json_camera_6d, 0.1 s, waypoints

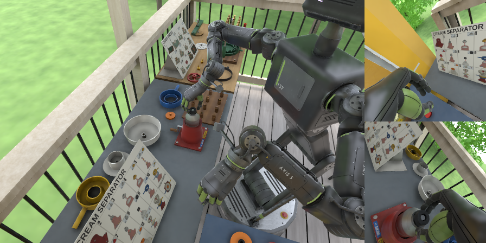R 54 -61 1105, 2 69 73, -96 22 -18, 37, tips 15 21 124, 24 73 126, 6 73 125, -10 41 63, -21 39 58. L 82 220 677, -3 72 70, 79 -41 46, 17, tips 15 -31 124, 24 -63 125, 6 -63 125, -10 -40 66, -21 -39 60. Base. Camera 964, -1 -69 -72
{"right": {"position": [0.054, -0.061, 1.105], "rotation": [0.286, 0.690, -0.665, -0.958, 0.224, -0.180], "gripper": 0.037, "thumb": [0.015, 0.021, 0.124], "index": [0.024, 0.073, 0.126], "middle": [0.006, 0.073, 0.125], "ring": [-0.010, 0.041, 0.063], "little": [-0.021, 0.039, 0.058]}, "left": {"position": [0.082, 0.220, 0.677], "rotation": [-0.612, -0.565, 0.553, 0.790, -0.407, 0.458], "gripper": 0.017, "thumb": [0.015, -0.031, 0.124], "index": [0.024, -0.063, 0.125], "middle": [0.006, -0.063, 0.125], "ring": [-0.010, -0.040, 0.066], "little": [-0.021, -0.039, 0.060]}, "base": [0.000, 0.000, 0.000]}

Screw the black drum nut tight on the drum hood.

{"right": {"position": [0.053, -0.063, 1.105], "rotation": [0.884, 0.327, -0.333, -0.467, 0.643, -0.608], "gripper": 0.038, "thumb": [0.015, 0.021, 0.124], "index": [0.023, 0.073, 0.125], "middle": [0.006, 0.073, 0.125], "ring": [-0.010, 0.041, 0.066], "little": [-0.021, 0.039, 0.059]}, "left": {"position": [0.082, 0.220, 0.677], "rotation": [-0.612, -0.567, 0.551, 0.790, -0.399, 0.466], "gripper": 0.017, "thumb": [0.015, -0.031, 0.125], "index": [0.023, -0.062, 0.125], "middle": [0.006, -0.063, 0.125], "ring": [-0.010, -0.040, 0.065], "little": [-0.021, -0.039, 0.060]}, "base": [0.000, 0.000, 0.001]}
